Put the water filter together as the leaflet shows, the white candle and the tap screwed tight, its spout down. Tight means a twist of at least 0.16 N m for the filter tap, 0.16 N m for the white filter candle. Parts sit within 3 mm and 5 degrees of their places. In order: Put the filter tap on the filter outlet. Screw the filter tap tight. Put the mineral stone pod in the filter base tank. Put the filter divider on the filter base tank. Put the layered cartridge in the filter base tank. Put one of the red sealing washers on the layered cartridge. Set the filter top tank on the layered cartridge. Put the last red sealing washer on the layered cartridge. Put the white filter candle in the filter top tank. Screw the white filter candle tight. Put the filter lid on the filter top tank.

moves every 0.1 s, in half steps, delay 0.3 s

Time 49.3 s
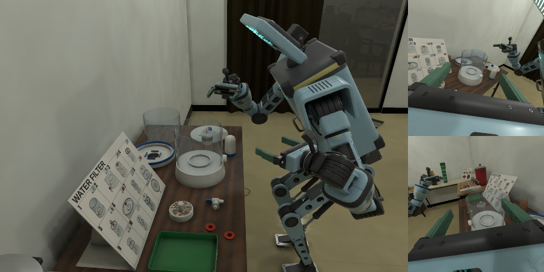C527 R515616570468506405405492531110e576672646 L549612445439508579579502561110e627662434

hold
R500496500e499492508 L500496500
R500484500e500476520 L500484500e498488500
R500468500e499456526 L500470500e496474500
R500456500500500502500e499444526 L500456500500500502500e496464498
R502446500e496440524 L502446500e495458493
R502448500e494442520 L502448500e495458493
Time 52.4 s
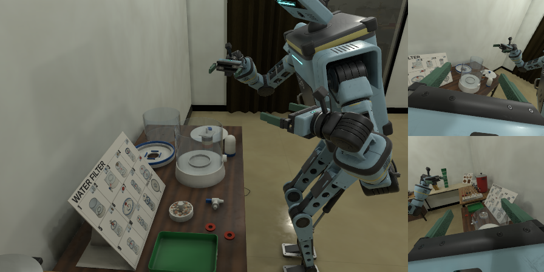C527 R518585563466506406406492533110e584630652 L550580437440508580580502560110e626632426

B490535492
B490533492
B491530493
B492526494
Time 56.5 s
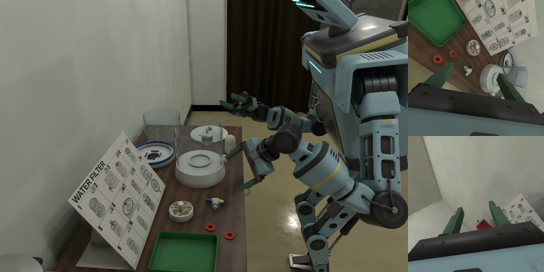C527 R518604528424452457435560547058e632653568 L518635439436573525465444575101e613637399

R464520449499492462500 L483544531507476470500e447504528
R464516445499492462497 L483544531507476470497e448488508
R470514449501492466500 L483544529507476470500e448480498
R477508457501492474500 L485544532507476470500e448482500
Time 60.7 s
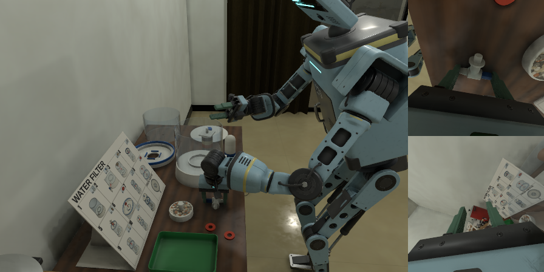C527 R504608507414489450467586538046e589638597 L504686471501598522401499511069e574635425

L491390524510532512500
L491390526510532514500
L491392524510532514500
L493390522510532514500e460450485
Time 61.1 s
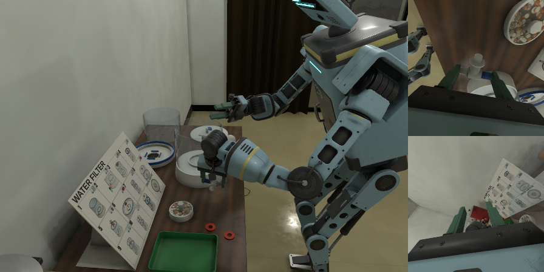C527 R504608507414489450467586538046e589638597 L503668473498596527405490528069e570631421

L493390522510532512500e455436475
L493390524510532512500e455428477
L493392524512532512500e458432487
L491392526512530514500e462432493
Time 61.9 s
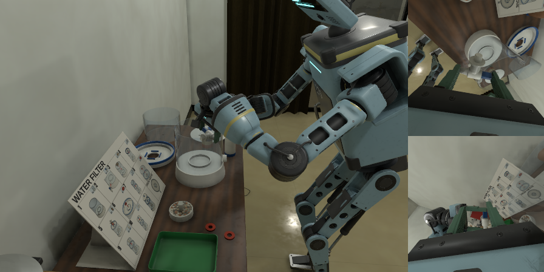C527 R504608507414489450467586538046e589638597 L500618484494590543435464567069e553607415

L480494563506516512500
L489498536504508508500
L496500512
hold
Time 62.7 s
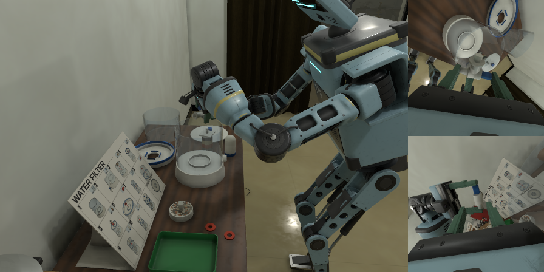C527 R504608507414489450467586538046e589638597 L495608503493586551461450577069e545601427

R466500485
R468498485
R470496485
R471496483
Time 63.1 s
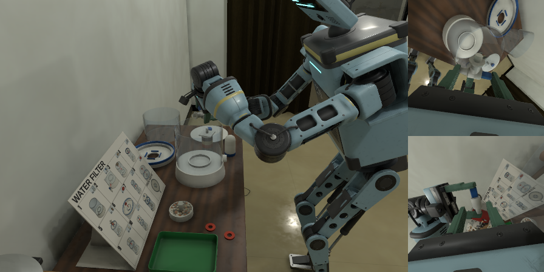C527 R499609505414489450466586539046e587638594 L495608503493586551460450577069e545601427

R473496483
R484498490
hold
R500500500
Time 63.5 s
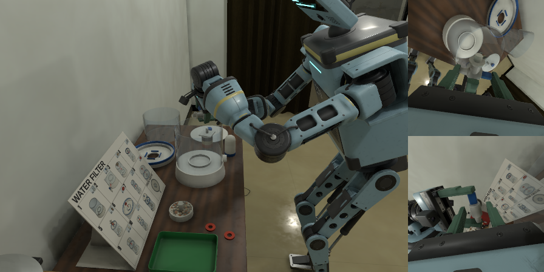C527 R492608501414489450466586538046e582636589 L495608503493586551460450577069e545601427

R500500502500500500460
R500500500500500500460
R500500500500500500460
hold
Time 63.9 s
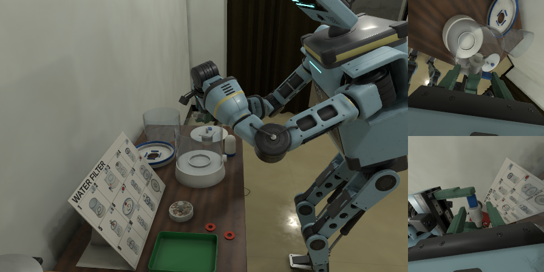C527 R490608500414489450466586538046e581635587 L495608503493586551460450577069e545601427

hold
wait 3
L500500500500500500519
hold
hold
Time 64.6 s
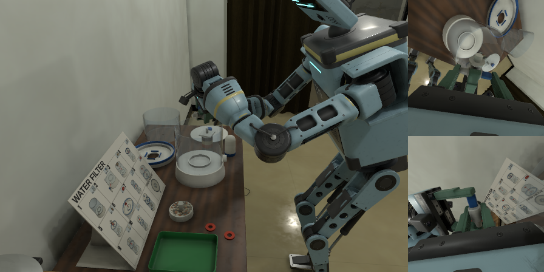C527 R490608500414489450466586538022e581635588 L495608503493586551460450577069e545601427

hold
hold
hold
L502474486
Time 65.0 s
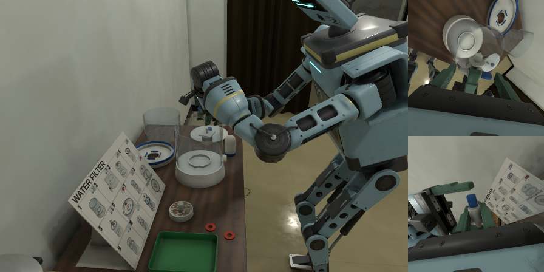C527 R490608500414489450466586538022e581635588 L495608503493586551460450577088e545601427

L503448468
L503430454498502500500
R504500502 L504438448496504502495
R524500511508506502500 L500488448490510506500e505478466
R549502522516512506500 L493550452484518511490e515504464
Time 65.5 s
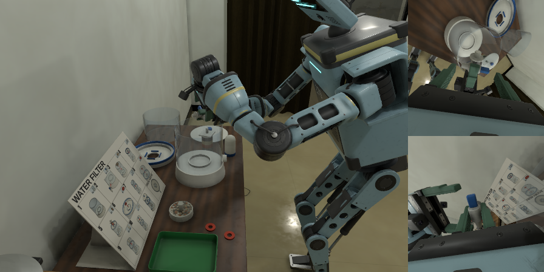C527 R490608500414489450466586538022e581635588 L495601499493586551460451577088e545598425

R571502532522516509500 L489588454480522515500
R583500539524520509500 L487600454478524515494
R589500541526522509500 L485604454478524515500
R591502541528520509500 L485604454477524517494
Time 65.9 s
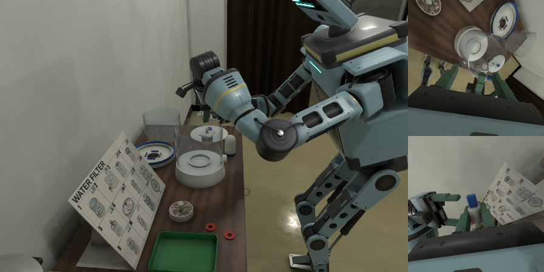C527 R495608502412490453466583545022e583636590 L495600489492589545469455583077e546594419

R583512539530520509500 L485604454477524517500
R569526534530520507500 L485602454477524517494
R547554523530520505500 L487602454477524517500
R530578515532520503500 L485602452477524517494
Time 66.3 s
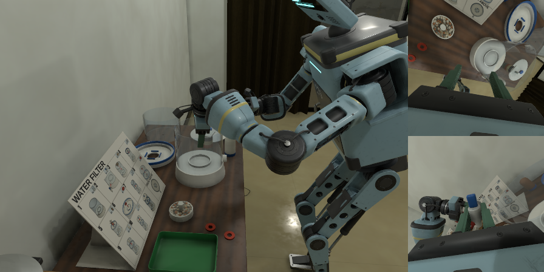C527 R516608512406492466470568567022e593641597 L491625478487595530492469595065e551600413

R518594511532520501500e534514495 L485600454477524517500
R512600508532520499500e528512491 L485596456477522517497
R510602508530518499500e526514485 L489580464482520513500
R510602508530518499500e527514481 L491562472488514512500
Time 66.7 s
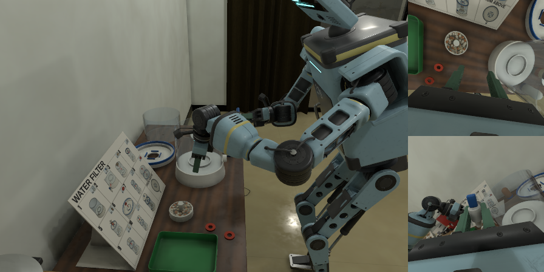C527 R526621517402496479480550584022e603645598 L488647468480596517513486598053e556605408

R510602508532518501500e523514477 L494532484494508508500
R510600508532518501500e519512471
R510600508530518499500e517512467
R510594508528518499500e511510462
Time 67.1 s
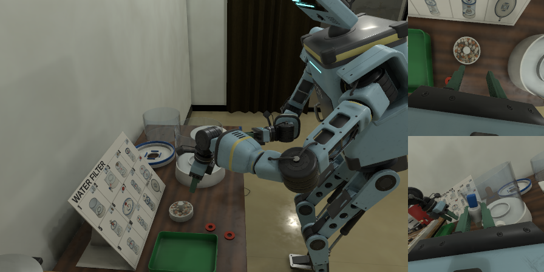C527 R528643519400500492493529596022e609647596 L485662461472596508526499597050e560610406

R510580506524516499500
R506560504518512499500
R504532502510506498500
R502510502
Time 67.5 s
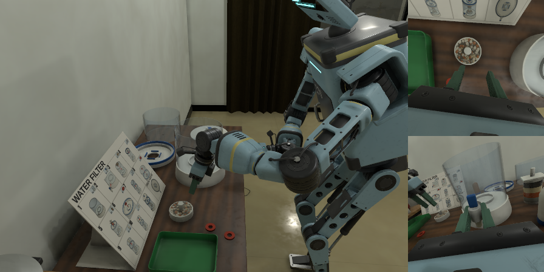C527 R530664520400500506506507600022e612650589 L485663461472596508527500596050e560610406

hold
hold
R484502504 L500502500
R472504507500498500500
R472502507
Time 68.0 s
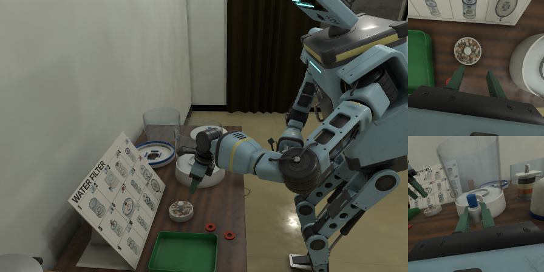C527 R531670521400500510510500600022e613651585 L485662461472596508526500596050e560610406

R482502505
R488502504
R488500502
R486500500
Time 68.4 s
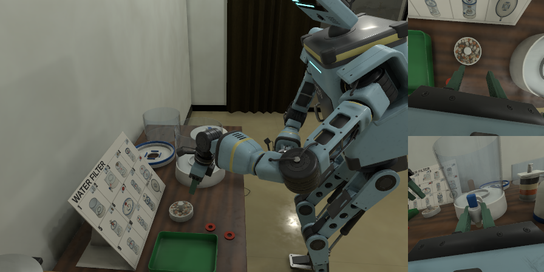C527 R526671522400500509509500600022e611650585 L485663461472596508526500596050e560610406

R488500500
R492500502
hold
hold
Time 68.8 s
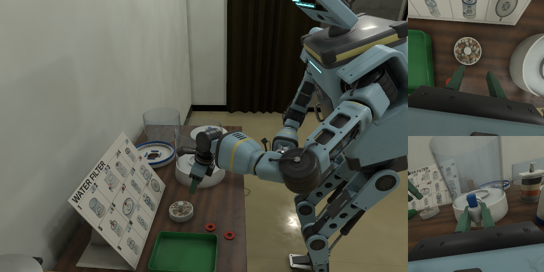C527 R524671523400500509509500600022e610650585 L485663461472596508526500596050e560610406

R496500502456500503500
R496500502412500507500
R496500500392500509500e508502496
R496500500390500507500
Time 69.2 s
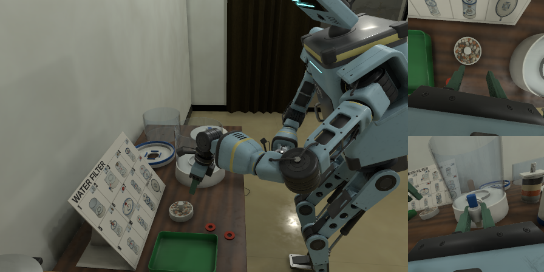C527 R523671522400500509509500600022e609650585 L485663461472595508526500596050e560610406

R496500500390500507500
R496500500398500507540
R496500500434500504540
R498502500474498499540
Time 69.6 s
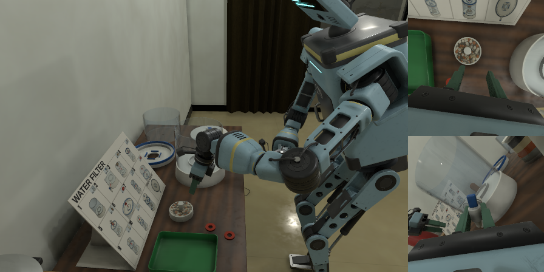C527 R523671523400500509506574568022e612650583 L485663461471595508526500596050e560610406

hold
hold
hold
R500500500508500500527
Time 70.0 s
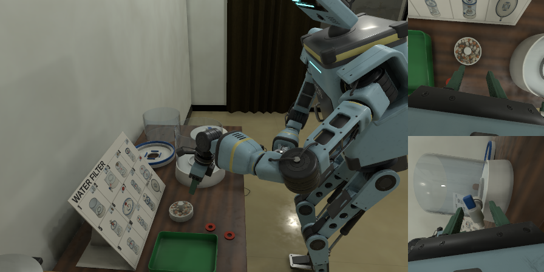C527 R522671522400500509503594534065e613651583 L485663461472596508526500596050e560610406

R500500500540500497500e490498504
R500500500572500494500
R500500502588500493500
R500500500592500493500
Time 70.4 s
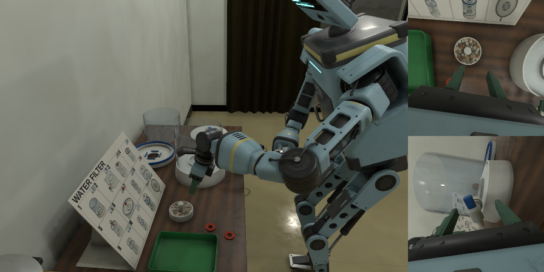C527 R522671522400500509504592539091e613651583 L485663461472596508526500596050e560610406

R500500500594500493500e486496504
R500500500594500493500
R500500500594500493500
R500500500592500493500
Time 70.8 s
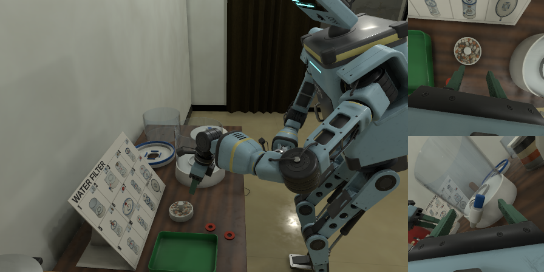C527 R523671523400500509508549587096e611650584 L485663461472596508526500596050e560610406

R500500500592500493500e484494506
R500500500592500493500
R498500500592500493500
R500500500586498493500
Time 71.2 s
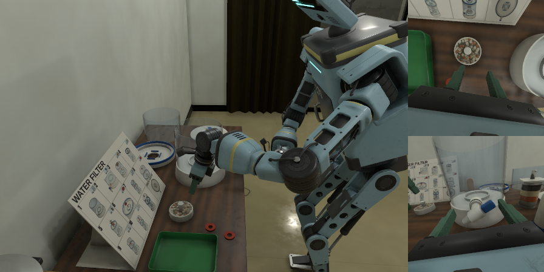C527 R523671523400500509509481598096e609650584 L485663461472596508526500596050e560610406

R500500500556500496500
R500500500520500499500
R500500500
hold
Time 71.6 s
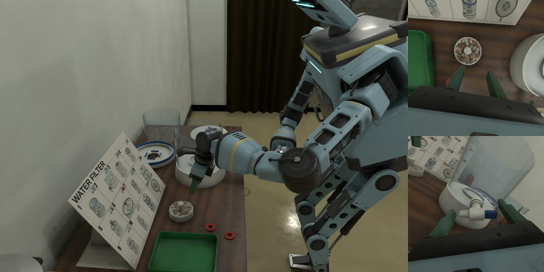C527 R523671523400500509506426567096e606649586 L485663461472596508526500596050e560610406

R500498498
R502486488
R505468476
R505450476
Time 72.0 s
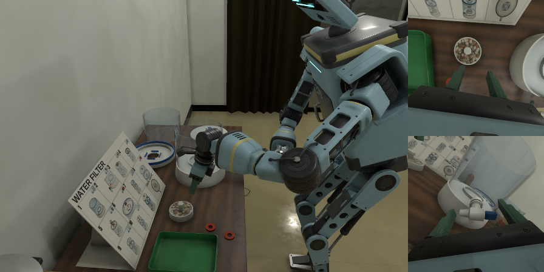C527 R522671523400500509506423564096e606648586 L485663461472596508526500596050e560610406

R502438486e490496502
R500434512
R501440538
R504462556
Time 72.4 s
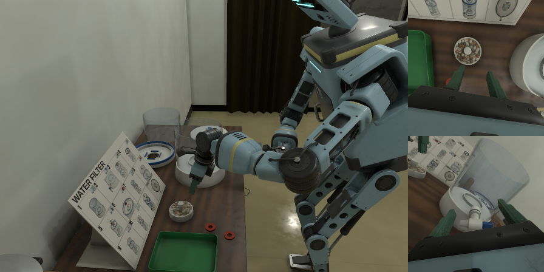C527 R523663518400500509506423564096e606649584 L485663461472596508526500596050e560610406

R506482560
R506500560
R504510556
R505526546
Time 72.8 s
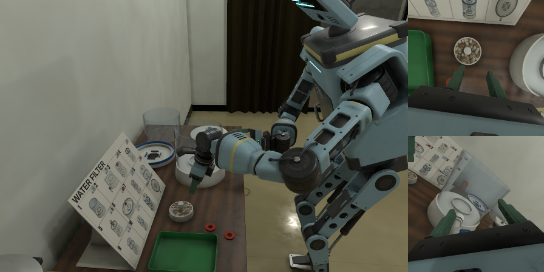C527 R524652527400500509505423564096e605647592 L485663461472596508526500596050e560610406

R503540534
R501552518
R500556502
R499550482e493508474
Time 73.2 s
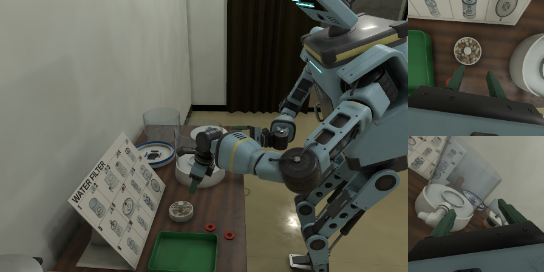C527 R525656538400500509506424564096e609645603 L485663461472596508526500596050e560610406

R497540466
R495526452
R496512446500500498500
R496492448
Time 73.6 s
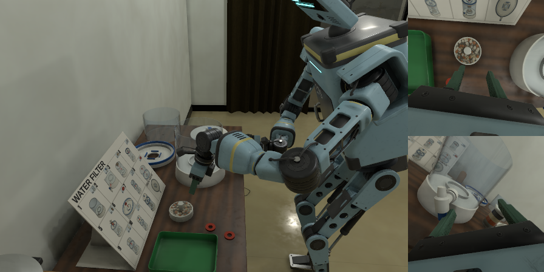C527 R525667537400499509506424564096e609646601 L485663461472596508526500596050e560610406

R495474454
R495460466
R497450478
R498446498
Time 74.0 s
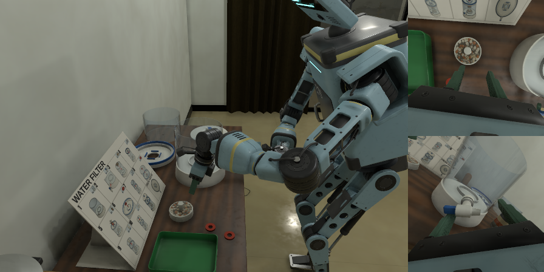C527 R524668526400500509506423564096e607648591 L485663461472596508526500596050e560610406

R502448516
R503458534
R503470546e501488548
R504488552e504488552
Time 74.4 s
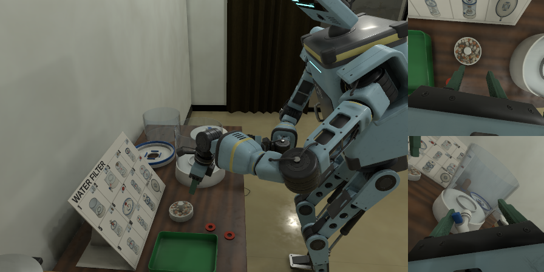C527 R523658522400501509505423564096e606648589 L485663461472596508526500596050e560610406

R504506554e511488548
R505526548
R503540538
R503552520
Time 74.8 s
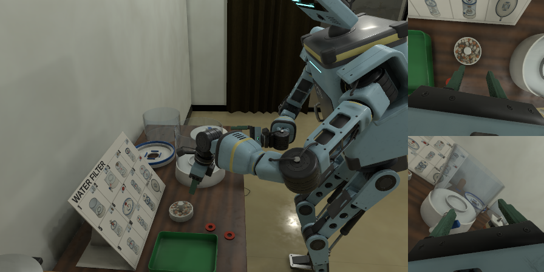C527 R524652531400501509505423564096e607646598 L485663461472596508526500596050e560610406

R502556504
R498552484
R495542468
R495528454
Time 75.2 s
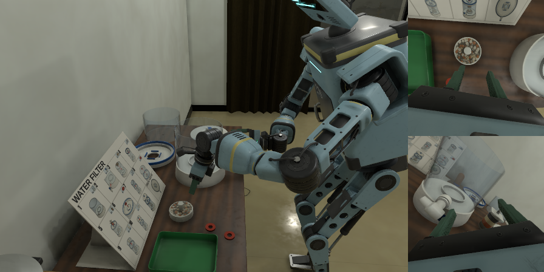C527 R525660539400500509506424564096e610645604 L485663461472596508526500596050e560610406

R496512446
R494494446
R493476452e483502465
R495460464
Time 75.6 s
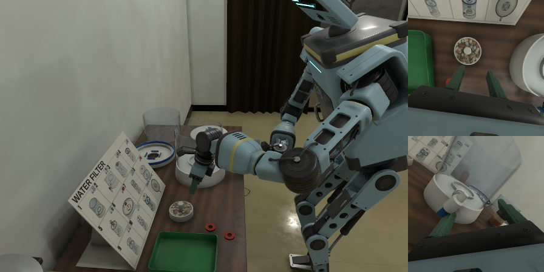C527 R524669532400500509506423564096e609647596 L485663461472596508526500596050e560610406

R499450476
R500448498
R502448514
R501458532
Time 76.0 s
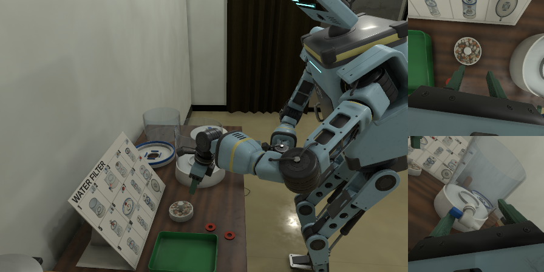C527 R523663523400500509506423564096e606648588 L485663461472596508526500596050e560610406

R503468544
R504486552
R504506554
R504524550
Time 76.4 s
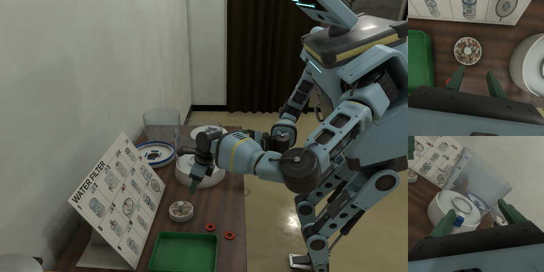C527 R523654525400501509505423564097e606647592 L485663461472596508526500596050e560610406

R503538540
R501550522e504498512
R500554506e498502494
R498550486
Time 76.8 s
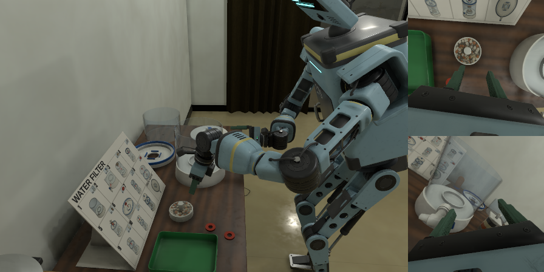C527 R524654536400500509505424564096e609645602 L485663461472596508526500596050e560610406

R499544470
R497532456
R496516448
R494494446
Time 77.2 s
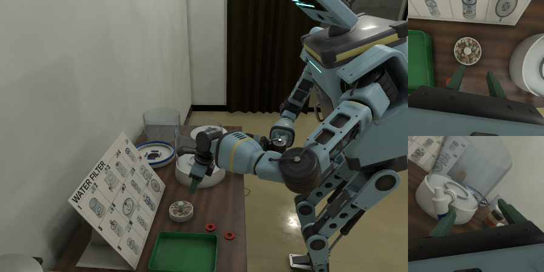C527 R524665538400500509506423564096e610646601 L485663461471595508526500596050e560610406

R494478450
R495468462
R497464476
R498466490
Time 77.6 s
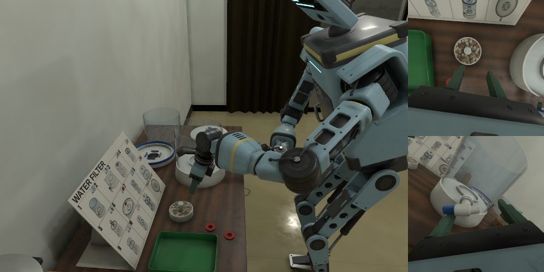C527 R523668527400500509506423564096e608648591 L485663461472596508526500596050e560610406

R500470498
R500478502
R500484504
hold
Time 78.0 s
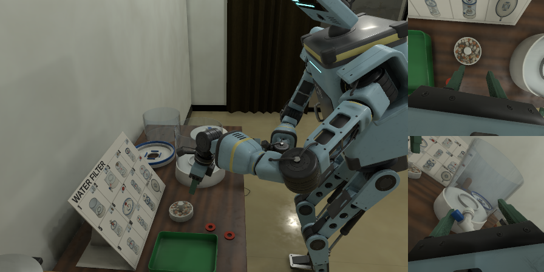C527 R522661522400500509505423564096e607649587 L485663461472596508526500596050e560610406

hold
hold
R498518488500500500497
R499536478500500500479e493502474
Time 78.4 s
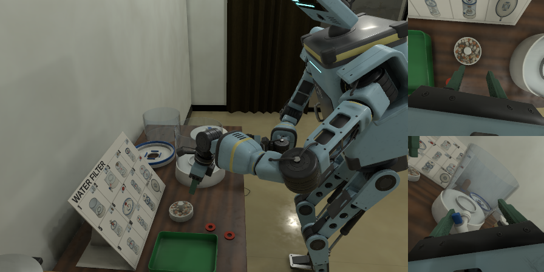C527 R522658523400501509505423564096e607648588 L485663461472596508526500596050e560610406

R500546488e495502480
R500546508502502500486
R500540514
R500528510
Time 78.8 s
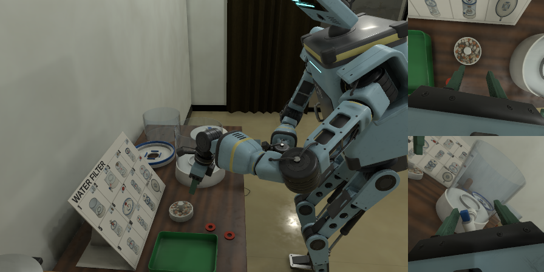C527 R522663520400500509506424564075e606649586 L485663461472596508526500596050e560610406

R500516504
hold
hold
R500500500500502500460
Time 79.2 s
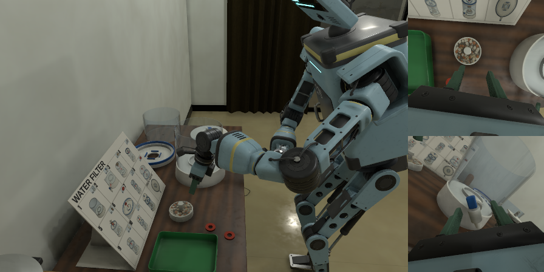C527 R522670522400500510506423563065e606649585 L485663461472596508526500596050e560610406

R500500500500502500460
R500500500500500500464
hold
hold
